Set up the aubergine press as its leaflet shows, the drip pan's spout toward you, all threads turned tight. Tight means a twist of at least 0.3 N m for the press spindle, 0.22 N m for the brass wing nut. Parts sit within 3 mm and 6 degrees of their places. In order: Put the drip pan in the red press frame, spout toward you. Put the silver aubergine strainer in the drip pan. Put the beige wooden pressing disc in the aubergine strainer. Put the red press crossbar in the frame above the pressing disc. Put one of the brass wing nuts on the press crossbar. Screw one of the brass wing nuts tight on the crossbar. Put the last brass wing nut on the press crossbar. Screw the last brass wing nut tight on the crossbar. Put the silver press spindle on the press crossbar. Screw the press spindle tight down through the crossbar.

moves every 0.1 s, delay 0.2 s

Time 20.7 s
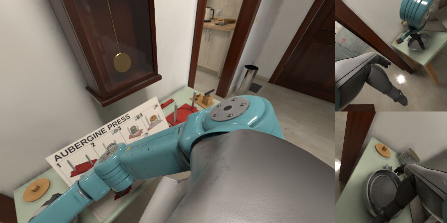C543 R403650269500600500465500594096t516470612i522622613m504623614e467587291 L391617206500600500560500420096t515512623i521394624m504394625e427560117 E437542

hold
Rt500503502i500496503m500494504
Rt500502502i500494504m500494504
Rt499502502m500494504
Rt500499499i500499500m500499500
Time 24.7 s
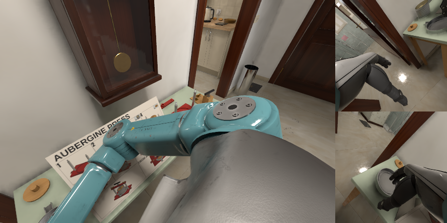C543 R418636254500600500415500553069t515502625i521588626m504583625e468582308 L360617182500600500560500420096t515512623i521394624m504394625e427555116 E437542

Rt500503500i500496500m500495500
Rt500503500i500496500m500495500
Rt500504500i500496500m500495500
Ri500496500m500495500
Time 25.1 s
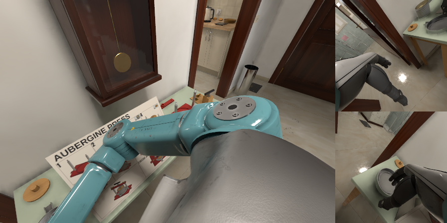C543 R418636254500600500415500553059t516505625i521583626m504576625e468582308 L360617182500600500560500420096t515512623i521394624m504394625e427555116 E437542

Rt500504500i500495500m500495500
Rt500504500i500495500m500495500
Rt500504500i500494500m500495500
Rt500505500i500494500m500495500
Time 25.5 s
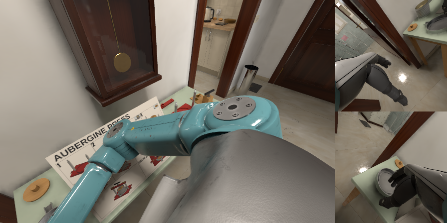C543 R418636254500600500415500553049t516510625i521577626m504570625e468582308 L360617182500600500560500420096t515512623i521394624m504394625e427555116 E437542

Rt500505500i500494500m500495500
Rt500506500i500494500m500495500
Rt500506500i500494500m500495500
Rt500506500i500494500m500495500
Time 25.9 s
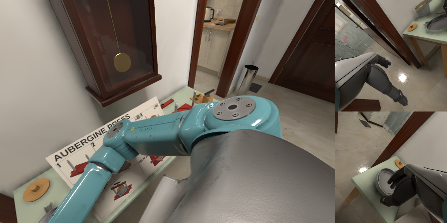C543 R418636254500600500415500553038t516515625i521570626m504564625e468582308 L360617182500600500560500420096t515512623i521394624m504394625e427555116 E437542

Rt500507500i500494500m500494500
Rt499507500i500494500m500494500
Rt499507500i500493500m500494500
Rt500507500i500493500m500495500
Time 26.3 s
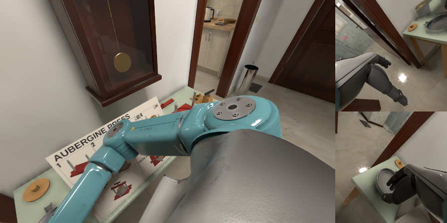C543 R418636254500600500415500553023t516522625i521563626m504558626e468582308 L360617182500600500560500420096t515512623i521394624m504394625e427555116 E437542

Rt500507499i500493499
Rt500507499i500494499
Rt500505500i501499500m500504500
R497501503500505500500t500497500i500512500m500511500
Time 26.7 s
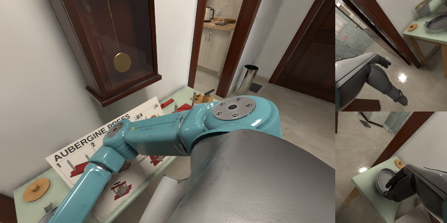C543 R418636254500600500415500553006t515532624i521553625m504551626e468582308 L360617182500600500560500420096t515512623i521394624m504394625e427555116 E437542

R492503507500513500500t500490500i500516500m500515499
R487506512500521500500t500485500i500518500m500517500
R484507515500527500500t500483500i500519500m500517500
R483507516500530500500t500482500i500519500m500518500
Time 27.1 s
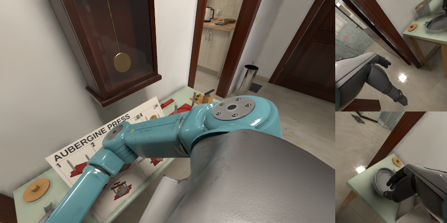C543 R416636256500600500420500561016t515530624i521562625m504561625e468582307 L360617182500600500560500420096t515512623i521394624m504394625e427555116 E437542

R482507516500531500500t500482500i500518500m500520500e493500476
R483508516500529500500t500482500i500517500m500520500e492496476
R484507515501527500500t500483499i500514500m500519500e490491477
R488505512500522500500t500483497i500516497m500517498e491490481
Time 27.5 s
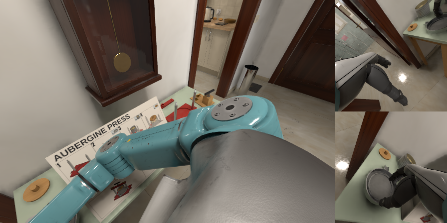C543 R409640263501600500453501588062t515508625i521586626m504584625e466584297 L360617182500600500560500420096t515512623i521394624m504394625e427555116 E437542

R490503509500516501500t500484495i500517494m500517495
R494502505500509501500t500485493i500515492m500516492
R499501502t501483490i500514491m500513491
Rt500484488i500513490m500512491
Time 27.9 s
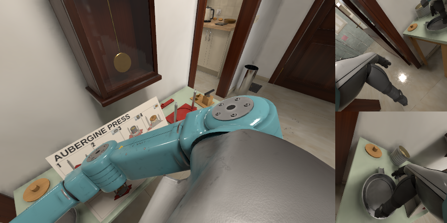C543 R404642268500600500484501599096t515487622i521607623m504608624e463581289 L360617182500600500560500420096t515512623i521394624m504394625e427555116 E437542

Rt498489491i500512491m500511492
Rt500496495
hold
Rt501500500
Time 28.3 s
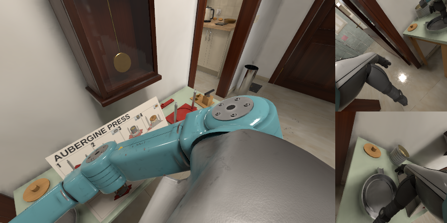C543 R403642268500600500487500599096t515467609i521624611m504625612e463581288 L360617182500600500560500420096t515512623i521394624m504394625e427555116 E437542

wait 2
R500506499
R500514497
R500519497
R500518499
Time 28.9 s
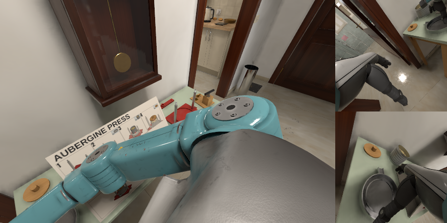C543 R403643268500600500487500599096t516466608i521628609m504629610e463581288 L360617182500600500560500420096t515512623i521394624m504394625e427555116 E437542

R500512500
hold
hold
Rt500501501i500499501m500499501
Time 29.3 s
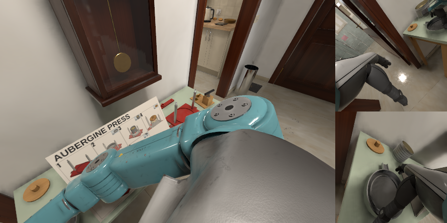C543 R403650268500600500486500599096t516466608i521628609m504629610e464583284 L360617182500600500560500420096t515512623i521394624m504394625e427555116 E437542

Rt500505504i500496504m500495504
Ri500495504m500495504
Rt500504503i500495504m500495504
Rt500502502i500495504m500495504
Ri500495504m500495504
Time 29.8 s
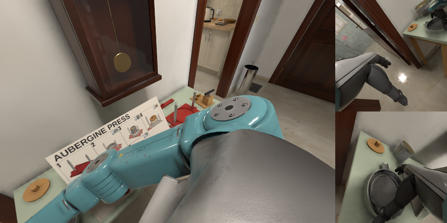C543 R403650268500600500486500599096t515470611i521624612m504625613e464583284 L360617182500600500560500420096t515512623i521394624m504394625e427555116 E437542

Rt500501501i500495504m500495504
Rt500502502i500494504m500495504
Rt500503502i500498501m500495503
Rm500494503
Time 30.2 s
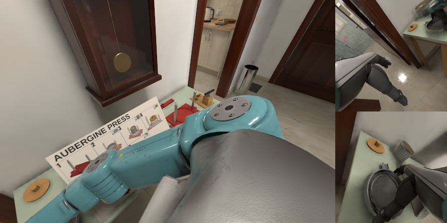C543 R403650268500600500486500599096t516472614i521619617m504619618e464583284 L360617182500600500560500420096t515512623i521394624m504394625e427555116 E437542

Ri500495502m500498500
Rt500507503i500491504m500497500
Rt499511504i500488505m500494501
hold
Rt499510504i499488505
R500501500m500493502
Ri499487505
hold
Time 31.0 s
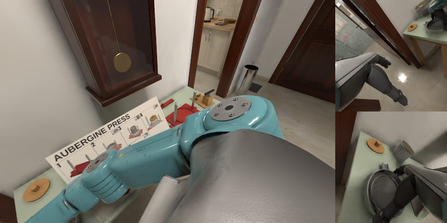C543 R403650268500600500486500599096t516476616i521617618m504616620e464583284 L360617182500600500560500420096t515512623i521394624m504394625e427555116 E437542

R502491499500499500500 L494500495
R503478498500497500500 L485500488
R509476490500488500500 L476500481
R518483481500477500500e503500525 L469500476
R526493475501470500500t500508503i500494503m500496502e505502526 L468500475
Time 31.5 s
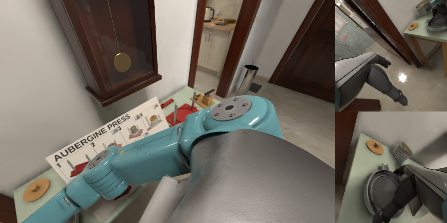C543 R404646267500600500485500599096t516476617i521617618m504616620e464583287 L357617179500600500560500420096t515512623i521394624m504394625e426556117 E437542

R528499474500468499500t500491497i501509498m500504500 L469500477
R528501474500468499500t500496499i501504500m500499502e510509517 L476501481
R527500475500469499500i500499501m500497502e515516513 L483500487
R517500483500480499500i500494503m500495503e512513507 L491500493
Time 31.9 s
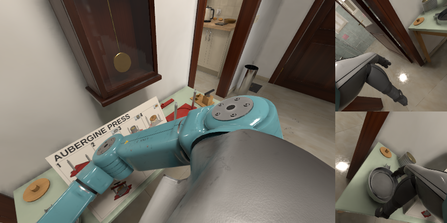C543 R413641258499600500448500585096t515486621i521606623m504610623e466584297 L344617169500600501560500420096t515512623i521394624m504394625e422561122 E437542

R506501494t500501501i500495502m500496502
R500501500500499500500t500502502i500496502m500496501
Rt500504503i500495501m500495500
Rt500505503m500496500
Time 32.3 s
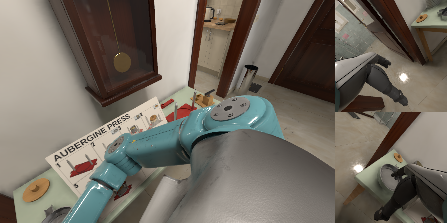C543 R421641251500600500425500566096t515483620i521604625m504606625e470588300 L340617166500600500560500420096t515512623i521394624m504394625e420563125 E437542

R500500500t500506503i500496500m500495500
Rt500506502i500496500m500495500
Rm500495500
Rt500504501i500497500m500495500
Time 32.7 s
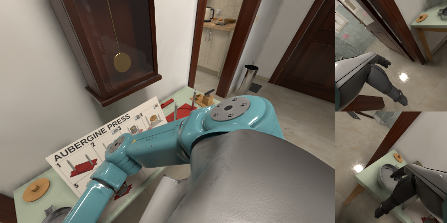C543 R421641251500600500425500566096t515488623i521598626m504601625e470588301 L340617166500600500560500420096t515512623i521394624m504394625e420563125 E437542

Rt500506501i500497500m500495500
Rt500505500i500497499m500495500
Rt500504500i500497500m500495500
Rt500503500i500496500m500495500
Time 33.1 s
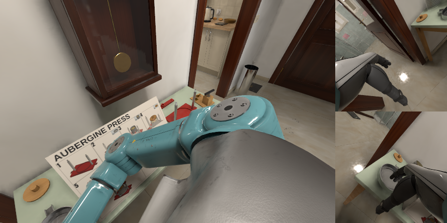C543 R421641251500600500425500566085t515494625i521593626m504594625e470588301 L340617166500600500560500420096t515512623i521394624m504394625e420563125 E437542

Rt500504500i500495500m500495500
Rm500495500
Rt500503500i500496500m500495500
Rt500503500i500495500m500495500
